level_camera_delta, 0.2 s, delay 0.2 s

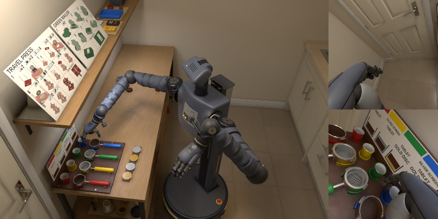R -499 1345 1235, -1 100 0, -90 -1 -44, 84, tips 15 -3 125, 24 96 125, 6 96 126, -10 40 66, -21 39 60. L 82 956 710, 0 100 0, 84 0 55, 96, tips 15 12 123, 21 -106 124, 4 -106 125, -13 -107 122, -28 -104 102. Base. Camera 1440, -1 66 75, 100 1 0

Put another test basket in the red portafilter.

R506500602500520499501t500500500i500500500m500500500r499500500l500500500 L500500499 B500500500
